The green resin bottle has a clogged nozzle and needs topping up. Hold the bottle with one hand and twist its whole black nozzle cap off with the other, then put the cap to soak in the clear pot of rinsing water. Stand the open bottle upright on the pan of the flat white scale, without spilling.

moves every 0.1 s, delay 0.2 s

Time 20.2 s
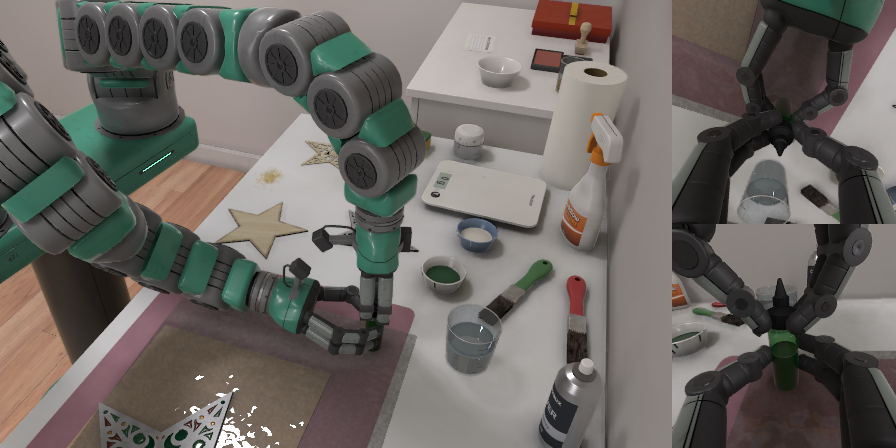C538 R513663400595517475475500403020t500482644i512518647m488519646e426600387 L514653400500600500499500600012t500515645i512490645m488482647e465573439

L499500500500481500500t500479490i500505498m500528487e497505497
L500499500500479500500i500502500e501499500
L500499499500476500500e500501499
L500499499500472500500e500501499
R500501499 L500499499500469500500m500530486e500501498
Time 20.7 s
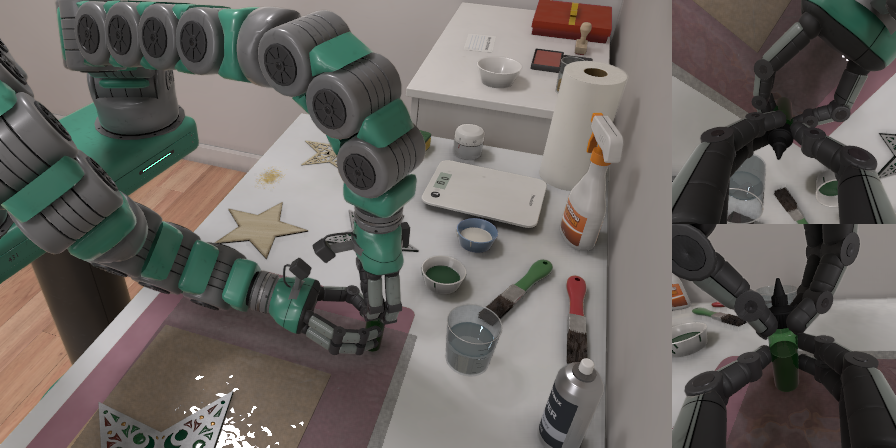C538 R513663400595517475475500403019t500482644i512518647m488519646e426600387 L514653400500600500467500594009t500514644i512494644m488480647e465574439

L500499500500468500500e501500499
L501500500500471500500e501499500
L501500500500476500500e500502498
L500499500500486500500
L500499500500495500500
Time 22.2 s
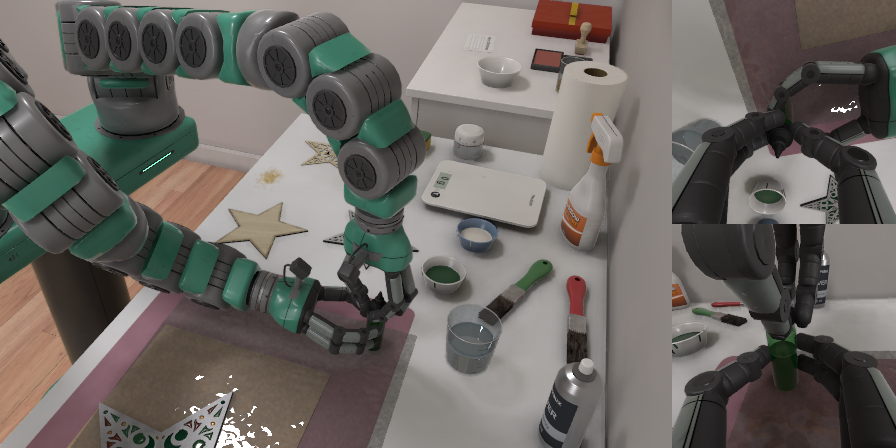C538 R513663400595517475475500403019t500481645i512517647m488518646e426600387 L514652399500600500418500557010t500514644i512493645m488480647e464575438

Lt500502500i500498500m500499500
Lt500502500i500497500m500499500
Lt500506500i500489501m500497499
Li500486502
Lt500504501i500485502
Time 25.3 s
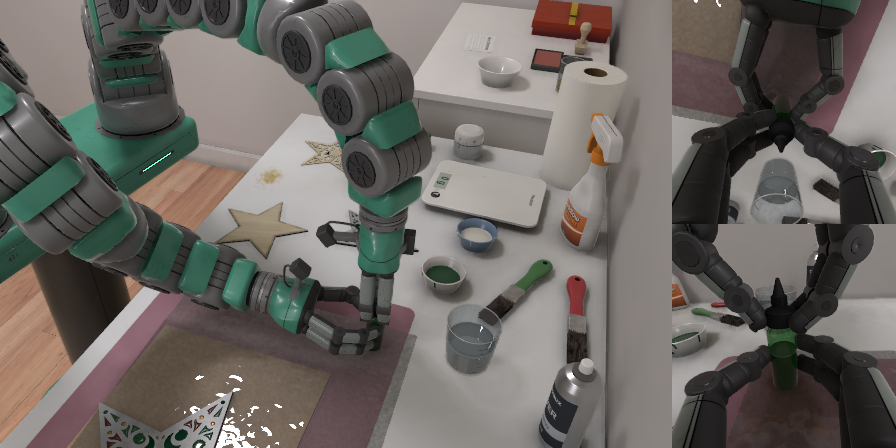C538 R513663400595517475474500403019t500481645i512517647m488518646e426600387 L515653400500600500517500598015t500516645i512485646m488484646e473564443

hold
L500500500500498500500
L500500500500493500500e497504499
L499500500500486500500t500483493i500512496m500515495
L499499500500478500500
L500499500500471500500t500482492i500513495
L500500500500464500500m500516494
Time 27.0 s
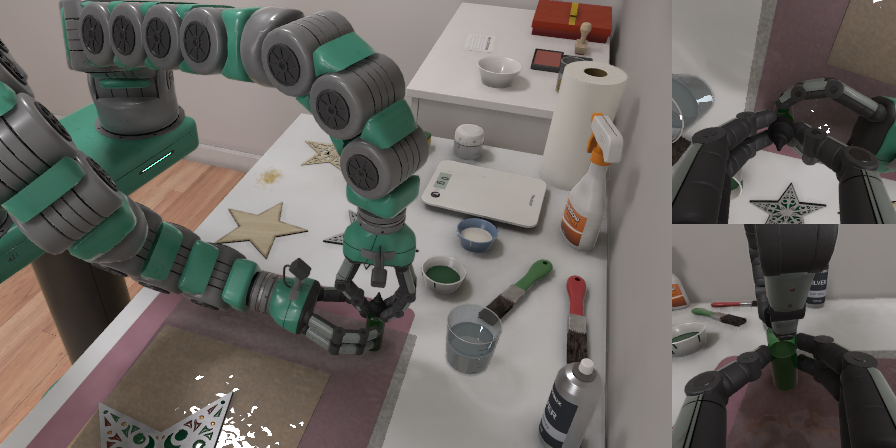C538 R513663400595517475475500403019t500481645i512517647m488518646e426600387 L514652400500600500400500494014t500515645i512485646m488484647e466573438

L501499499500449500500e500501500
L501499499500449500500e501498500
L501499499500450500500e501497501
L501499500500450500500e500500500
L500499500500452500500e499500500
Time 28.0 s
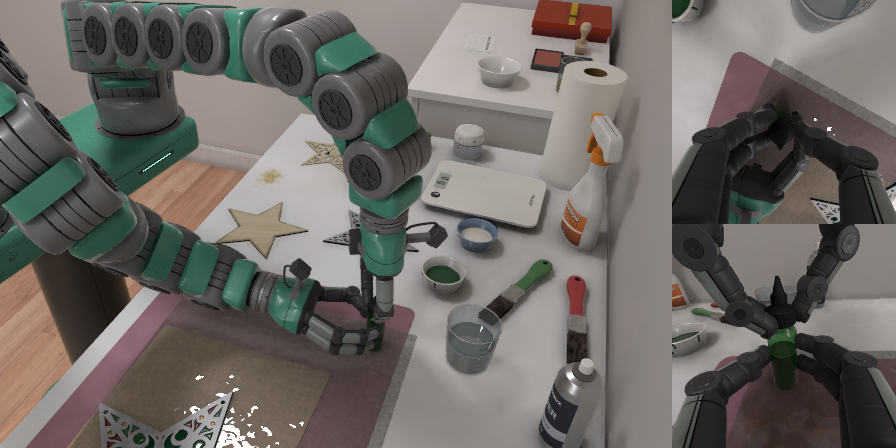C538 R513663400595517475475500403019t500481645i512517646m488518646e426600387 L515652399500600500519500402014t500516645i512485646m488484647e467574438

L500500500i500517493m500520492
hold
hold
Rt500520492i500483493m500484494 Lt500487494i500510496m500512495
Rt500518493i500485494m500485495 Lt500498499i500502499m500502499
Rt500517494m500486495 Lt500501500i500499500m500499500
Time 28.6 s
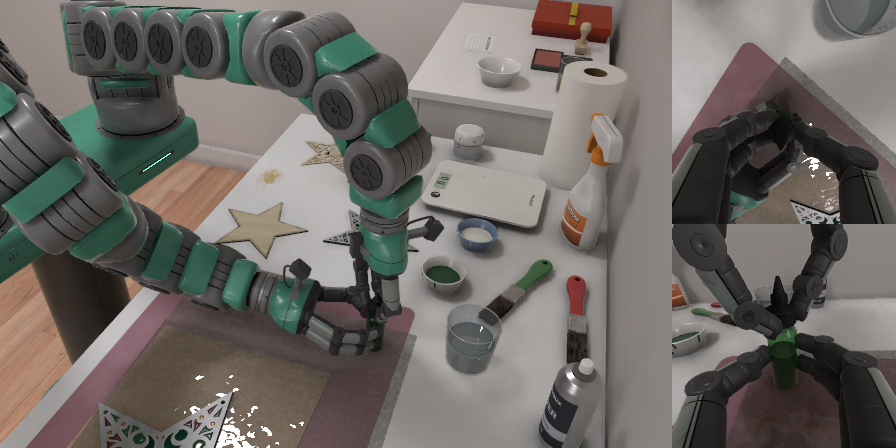C538 R513663400595517475474500403019t500481645i512517646m488518646e426600387 L515652399500600500529500404014t500516645i512485646m488484646e466575438

Rt500516494i500486495m500487495 Lt500501500i500498500m500499500
Rt500515494i500487495 Lt500501500i500498500m500498500
Rm500488495 Lt500502500i500498500m500498500
Lt500503500i500497500m500497500
Rt500514495
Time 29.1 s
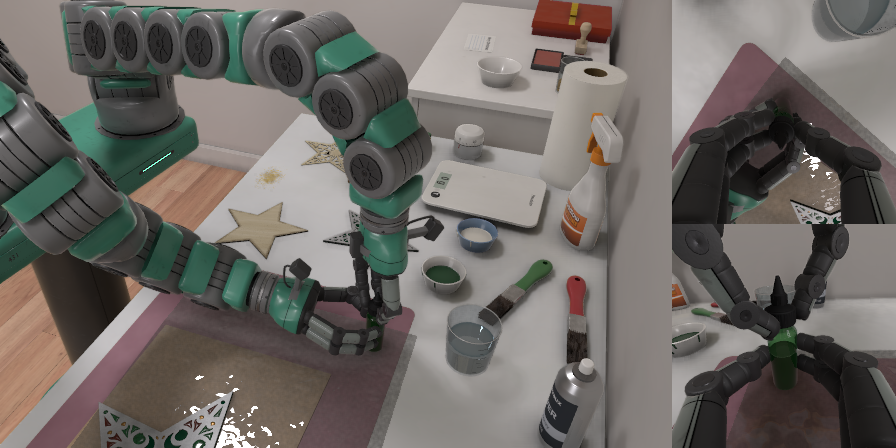C538 R513663400595517475474500403020t500480645i512517646m488518646e426600387 L515652399500600500529500404020t500519645i512482646m488481647e466574438

Lt500501500
Ri500488496m500489496 Lt500501500
L500498500500503500500i500499500
L500492500500510500500t500501500
L500490500500522500500t500501500
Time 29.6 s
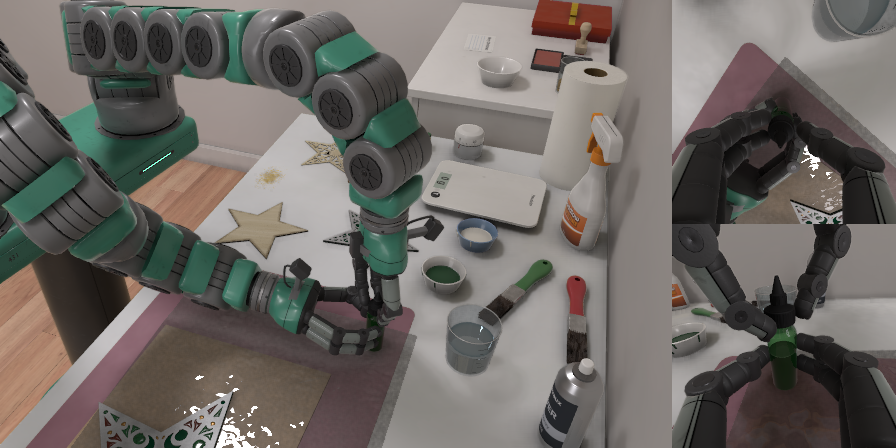C538 R513663400595517475474500403020t500480645i512517646m488518646e426600387 L515652399500600500528500404025t500521645i512480647m488479647e466574438

L499493499499538500500
L499498500500550500500
L498500501500555500500
L499499501500555500500
L500499501500556501500
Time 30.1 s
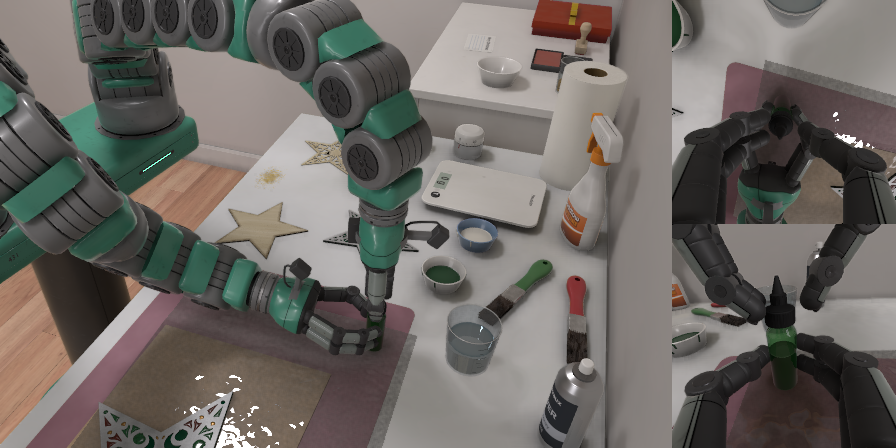C538 R513663400595517475474500403020t500480645i512517646m488518646e426600387 L515649399500600500467501406026t500522645i512479647m488479647e470564441

L499501501500556501500
L500500501499555500500
L500500501499555500500
L500500502500556501500
L500499501500556501500
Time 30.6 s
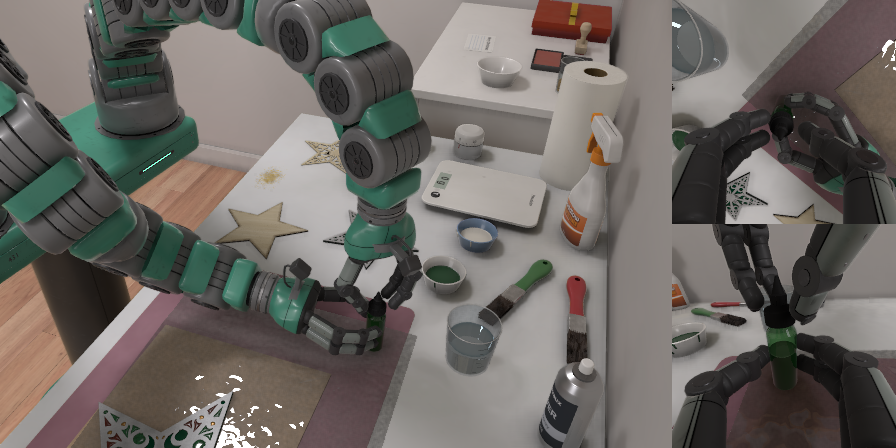C538 R513663400595517475474500403020t500480645i512517646m488518646e426600387 L514649399501600500402501480026t500522645i512479647m488479647e473560444

L501499501500555500500
L500500501500555500500
L501500501500556500500
L501499500500556500500
L502499500500556500500
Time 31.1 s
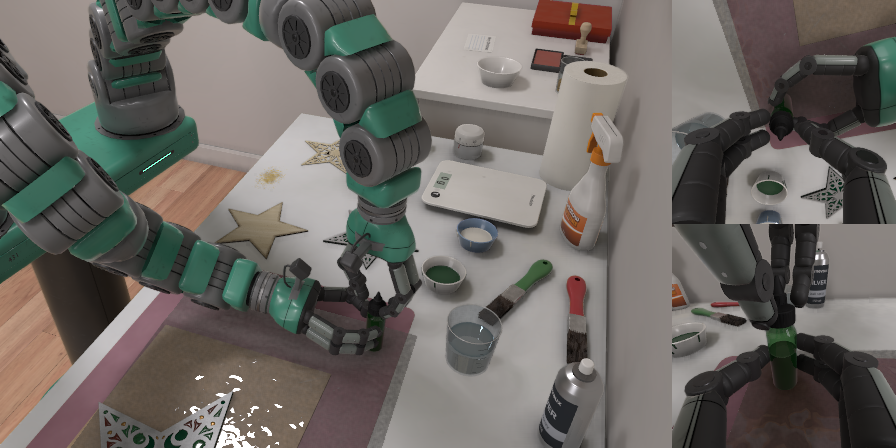C538 R513663400595517475474500403020t500480645i512517646m488518646e426600387 L514649400500600500432500573026t500522645i512479647m488479647e475558445

L501500499500551501500
L502501500500540501500
L500500500500528500500
L500500500500514500500
L500500500
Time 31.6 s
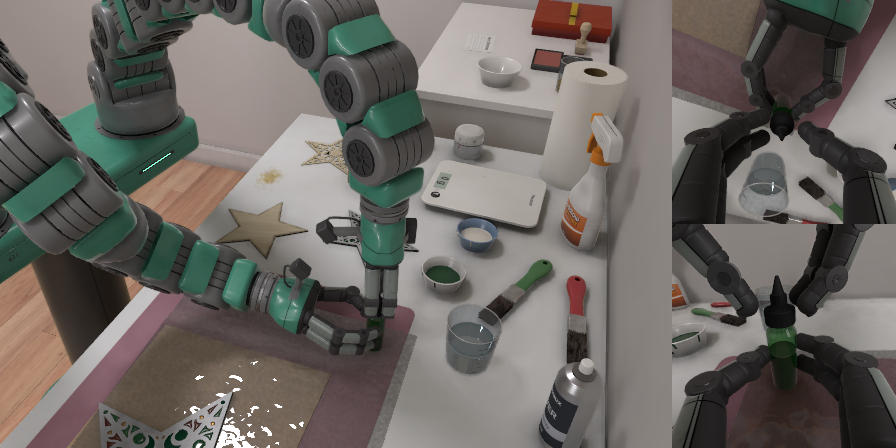C538 R513663400595517475474500403020t500480645i512517646m488518646e426600387 L515649400500600500513500599026t500522645i512479647m488479647e476558445

hold
hold
L500500499499500501500t500496500i500504500m500504500
L499499499498500501500i500505500m500505500
Lt500496500i500505500m500505500
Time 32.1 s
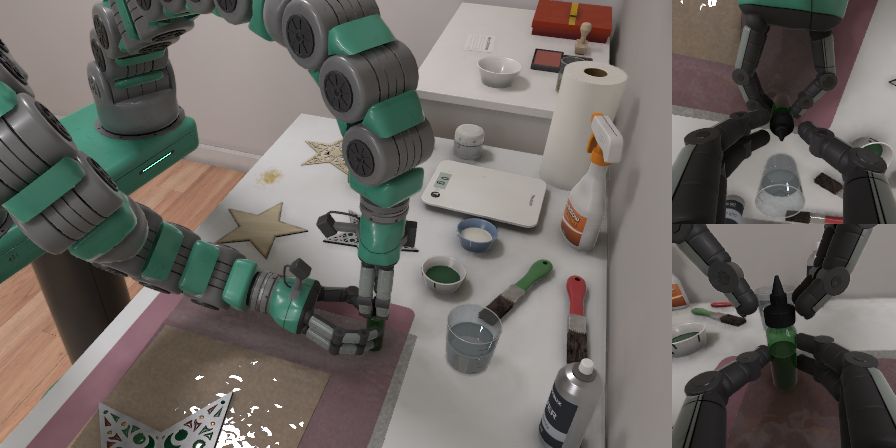C538 R513663400595517475474500403020t500480645i512517646m488518646e426600387 L515649400499600500521500598025t500522645i512480647m488479647e476558445

L500500500499500500500t500496500i500505500m500505500
Lt500496500i500505500m500505500
Lt500496500i500505500m500505500
Lt500501500i500502500m500501500
Lt500495498i500504498m500504498
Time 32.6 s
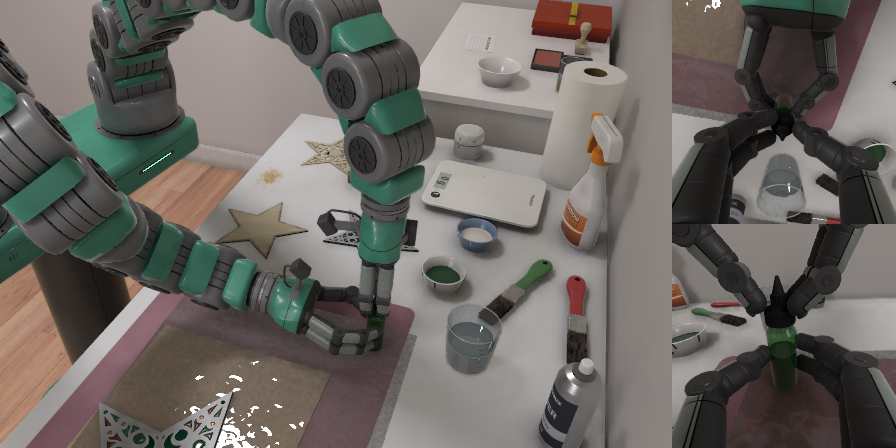C538 R513663400595517475474500403020t500480645i512517646m488518646e426600387 L515649400499600498521502598013t500517646i512486647m488486647e476558446

Lt500494498
Lt500493498m500504499
Li500504499m500504499
Rt500515494i500489496 L500501500500498500500t500495498
L500501500500491500500t500495498i500505498m500505498
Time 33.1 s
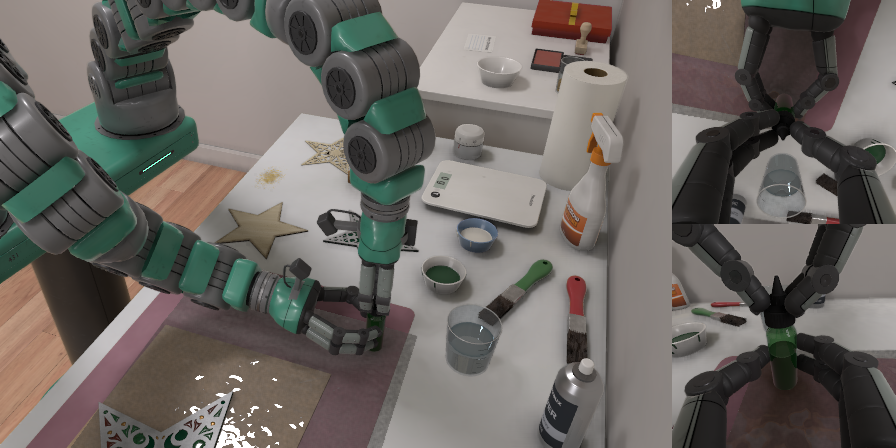C538 R513663400595517475474500403020t500480645i512517646m488518646e426600387 L515649400499600498521502598009t500513645i512488646m488487646e476558446

L500501500500482501500t500494498i500506498m500506498
L499501500500472501500t500494498
L499501500501463501500t500493497i500506497m500507497
L500501500501454501500t500492497i500508497m500508497
L500501500501448501500
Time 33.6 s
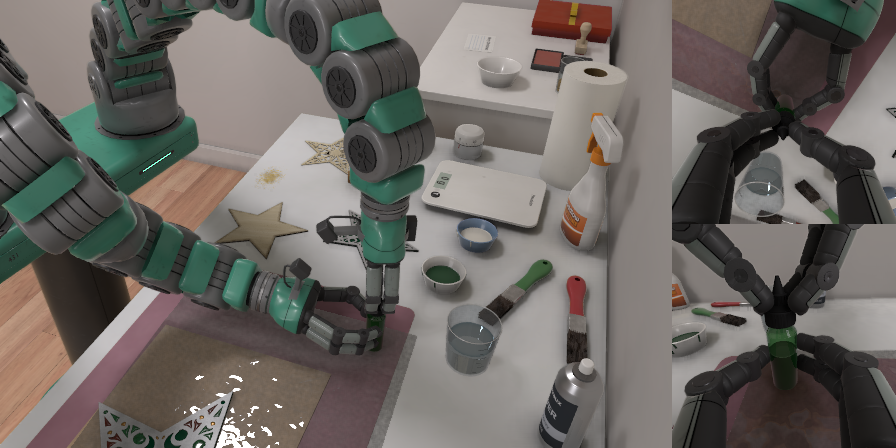C538 R513663400595517475475500403020t500480645i512517646m488518646e426600387 L515649400499600498481502598007t500512644i512488646m488487646e476558446

L500501500501446501500t500490496i500509497m500510497
L500500500501445501500
L500500500501445501500t500489495i500510496m500511496e495504498
L500500500501445501500
L500500500501445501500
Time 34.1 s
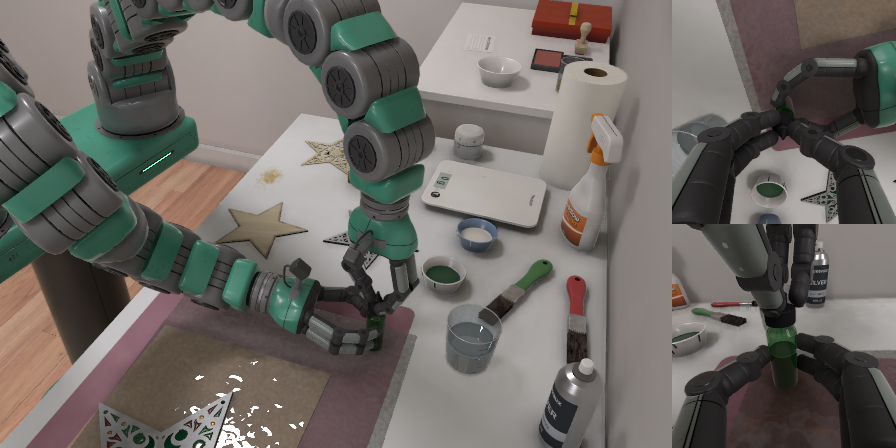C538 R513663400595517475475500403020t500480645i512517646m488518646e426600387 L515649400499600498408500539007t500512644i512488646m488487647e475558445

L500499500501445501500
L499499499501445501500
L499499500501445501500
L499499500501446502500
L500498500501446502500
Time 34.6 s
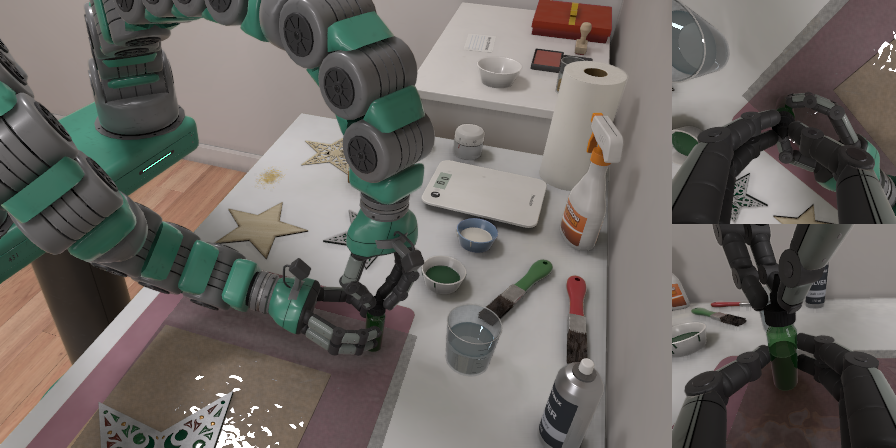C538 R513663400595517475475500403020t500480645i512517646m488518646e426600387 L515648400499600498418498443007t500512644i512488646m488487647e473560445

L501498500501445501500e492510495
L500498499500445500500e489513494
L500499499501446501500
L500498499501447501500
L500498499500456500500
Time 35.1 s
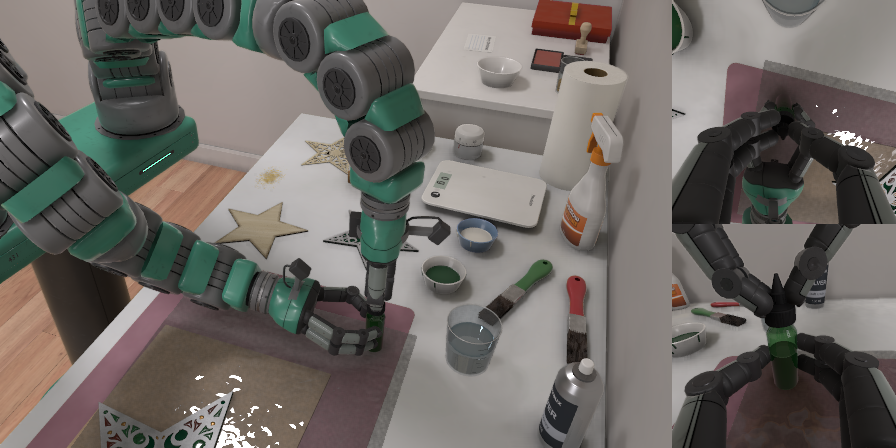C538 R513663400595517475475500403020t500481645i512518646m488518646e426600387 L515648400498600498504498400007t500512644i512488646m488487647e469567442

L500499500500467500500
L501500499500482500500t500490496i500509496m500510496
Lt500492497i500501500
L500500500t500490496m500511496
Lt500492496i500496502m500510496
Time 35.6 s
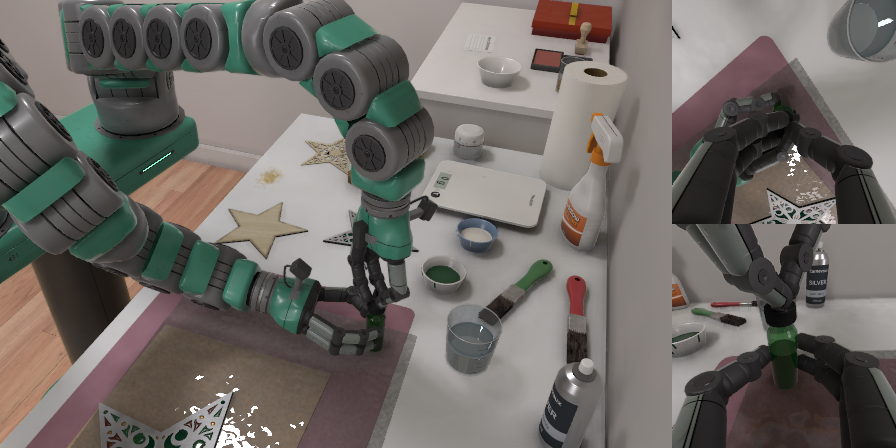C538 R513663400595517475474500403020t500481645i512518646m488518646e426600387 L515647399499600498552499414000t500509643i512497643m488489646e466573439

Rt500517493i500486495m500487495 Lt500496498m500507498
Rt500522490i500482493m500483494 Lt500499499i500499500m500503499
Rt500523489i500481492m500482493 Lt500501500i500501499m500500499
Lt500501500i500500499m500499500
Lt500502500i500498500m500498500
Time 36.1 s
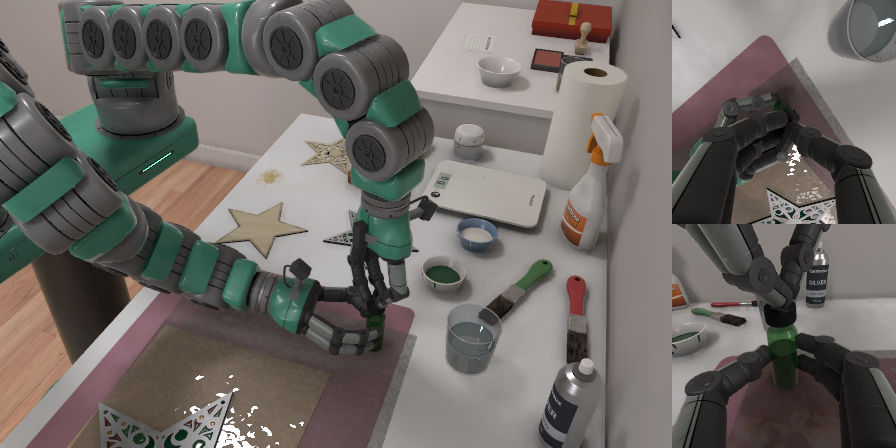C538 R513663400595517475474500403020t500481645i512518646m488518646e426600387 L515647399499600498551499414001t500510644i512496643m488489646e466573439

Ri500481493 Lt500502500i500497500m500498500
Lt500506500i500490501m500494500
Lt500510501i500483503m500489500
Li500486503m500492500
Lt500506501
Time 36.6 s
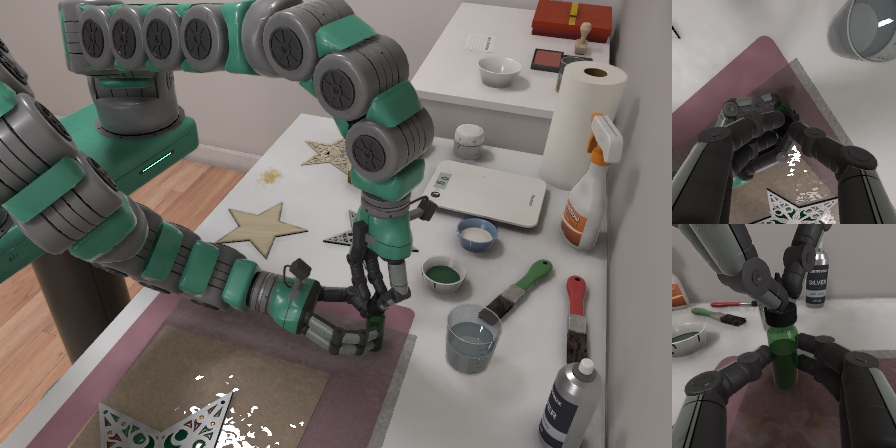C538 R513663400595517475474500403019t500481645i512518646m488518646e426600387 L515647400499600498551499414014t500517644i512487644m488482646e466573439

L500500500500501500500t500503501
L499500499500507500500
L499500499500517500500
L499501499500533499500
L499501499499547499500
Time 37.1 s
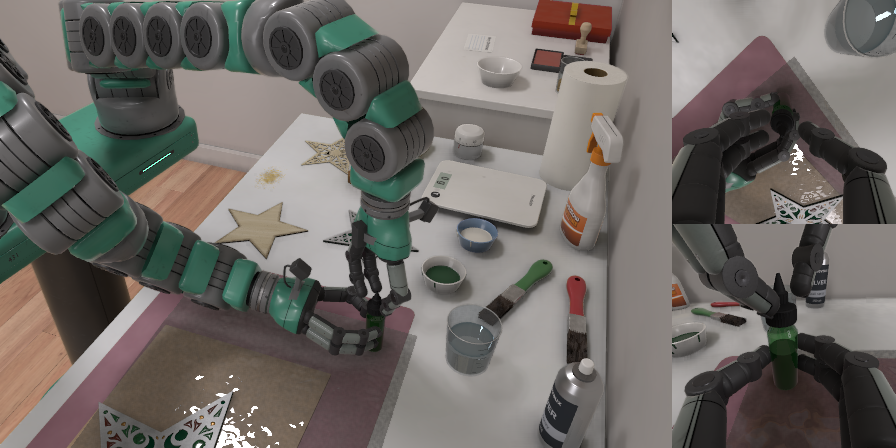C538 R513663400595517475474500403019t500481645i512518646m488518646e426600387 L515647399499600498541499409027t500523645i512479646m488478646e466571439

L499500499499554499500
L500500501499555499500
L499501501499555499500
L499501501499555500500
L499501501499555500500
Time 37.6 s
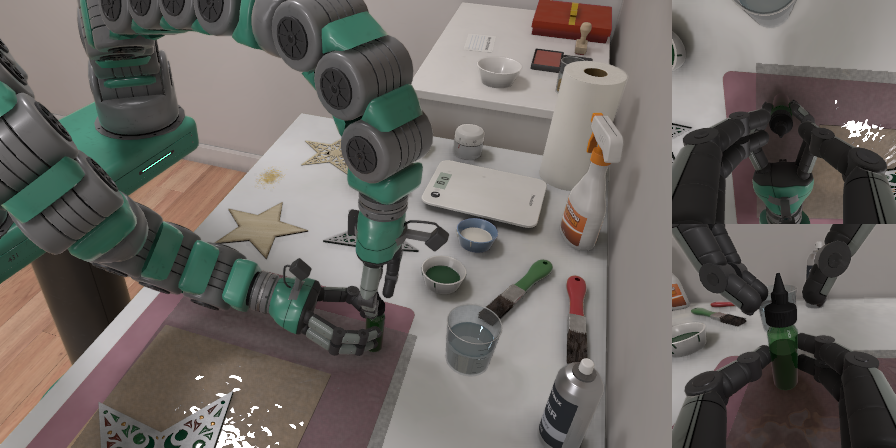C538 R513663400595517475474500403019t500481645i512518646m488518646e426600387 L514648399499600498450498414027t500523645i512479646m488478646e472562443

L500500501499555499500
L500501501499555499500
L499501501499555500500
L500500501499555499500
L500500501499555499500
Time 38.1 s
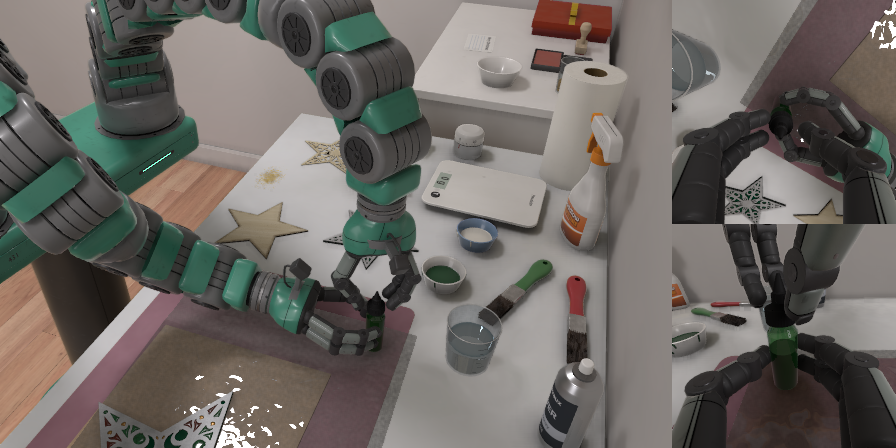C538 R513663400595517475474500403019t500481645i512518646m488518646e426600387 L514649400499600499400499497027t500523645i512479646m488478646e474559445

L501500501499555499500
L501501501499555500500
L501501500499556499500
L501502500499555499500
L501501501499555499500
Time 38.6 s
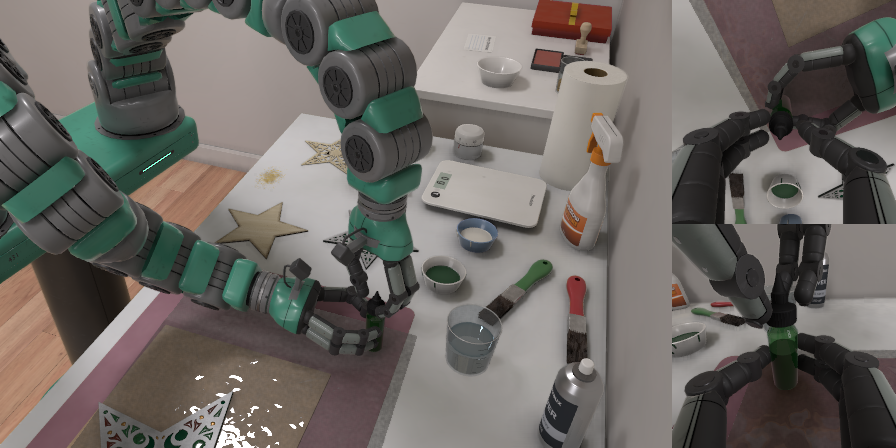C538 R513663400595517475474500403019t500481645i512518646m488518646e426600387 L514649400499600498446501584027t500523645i512479646m488478646e475558446

L501501500500555499500
L501501500500555499500
L501502500499555499500
L501501500499556499500
L501501499500555499500
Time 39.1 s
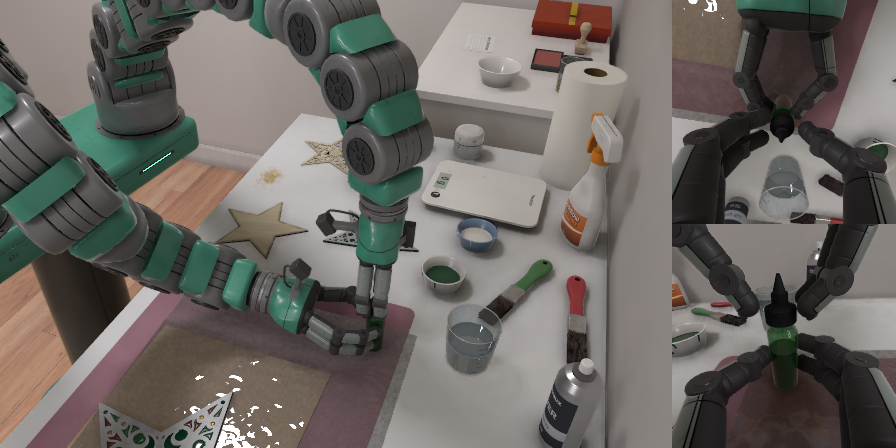C538 R513663400595517475474500403019t500481645i512518646m488518646e426600387 L515650400499600498543502590027t500523645i512479646m488478646e476558446

L501501499500555499500
L500501499499554499500
L501500499499546500500
L500501499500537500500
L500504499500528499500
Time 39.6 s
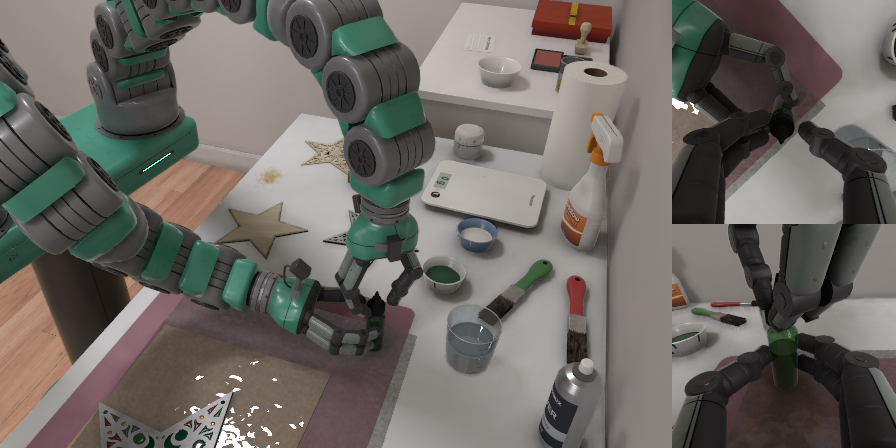C538 R513663400595517475474500403019t500481645i512518646m488518646e426600387 L515650400499600498599502516027t500523645i512479646m488478646e477558446

L500505499499521499500
L500503500499512500500
hold
hold
hold
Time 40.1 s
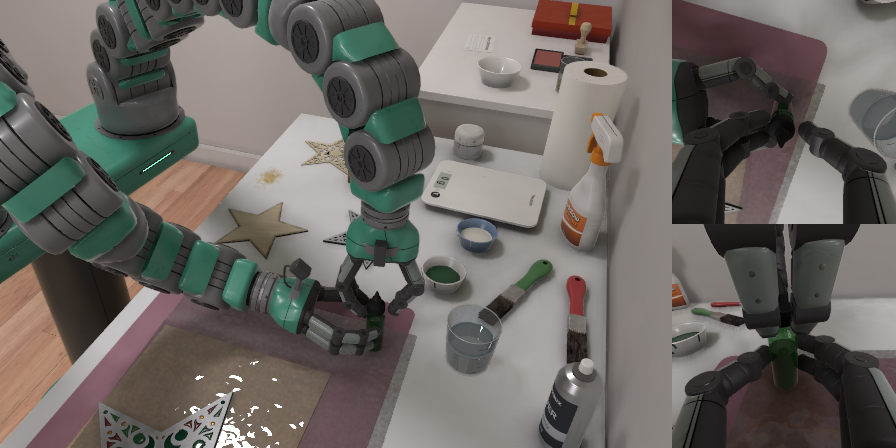C538 R513663400595517475474500403019t500481645i512518646m488518646e426600387 L515651399499600498599501483027t500523645i512479646m488478646e477559446

L500501500t500495500i500504500m500504500
L501501500
Lt500495500m500504500
Lt500495500i500504500m500504500
Lt500499500i500499500m500504500
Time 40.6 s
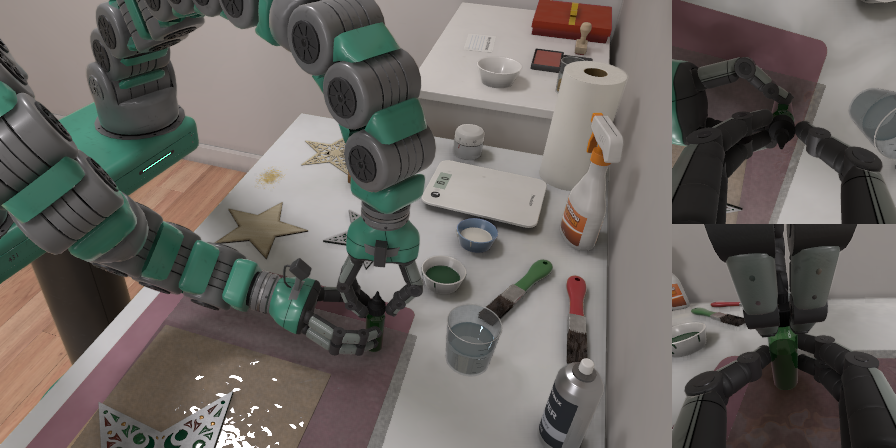C538 R513663400595517475474500403019t500481645i512518646m488518646e426600387 L515652399499600498599501484020t500519646i512482646m488481646e478559446

L500500501500499500500t500501499m500504500
L500500501500494500500t500491496i500506498m500505498
L500500500501488500500t500482493i500512496m500510496
L500500500501480500500t500487496i500509498m500506498
L500500501500474501500t500487495i500509497m500510496
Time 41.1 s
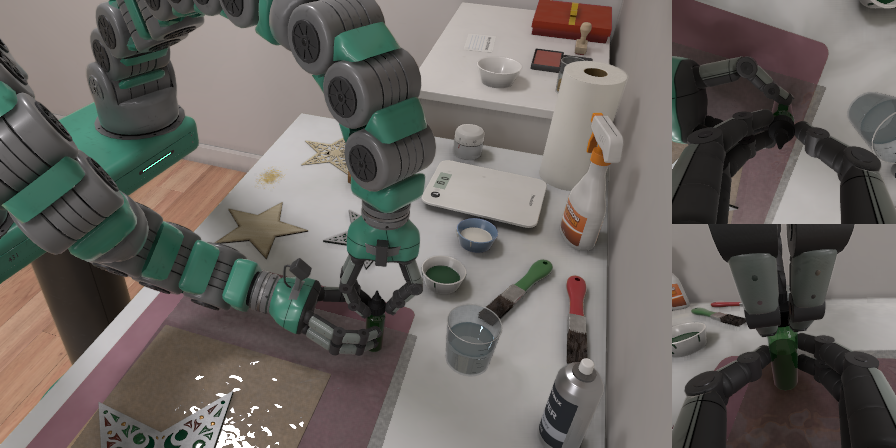C538 R513663400595517475474500403019t500481645i512518646m488518646e426600387 L515652400499600498600501493016t500516645i512483646m488483646e478559446

L500500501500467501500t500486494i500512496m500512495
L499500501501460501500t500485494m500513495
L499500500501454501500t500483493i500513495m500514495
L499500501501450501500t500481491i500515494m500515494
L499500501501449501500t500479490i500517493m500517493
